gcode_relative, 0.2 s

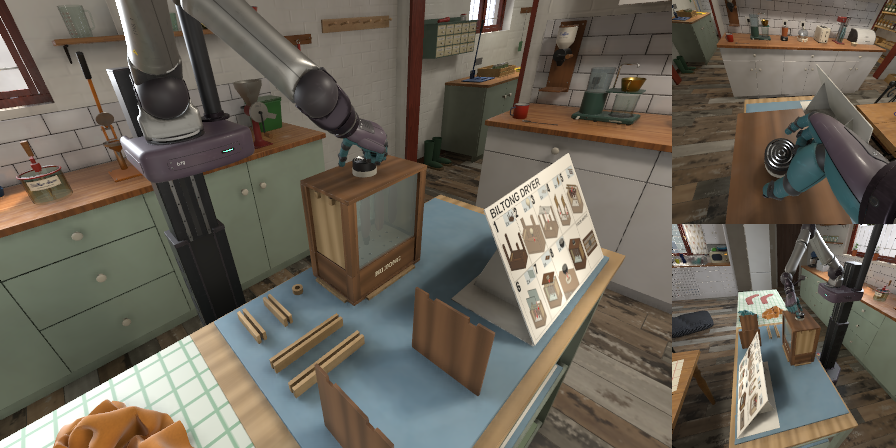R 442 294 336, -45 24 -86, 48 88 -1, 59, tips 15 -3 124, 15 97 125, 6 44 74, -10 41 66, -21 40 59. Base. Camera 969 -214 597, -68 53 -51, 65 76 -8

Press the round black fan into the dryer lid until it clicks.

G91 G1 X9.1 Y-29.1 Z22.2 A0.0 B0.0 C0.0 S59.0
M100 (little) -0.4 -1.1 0.8
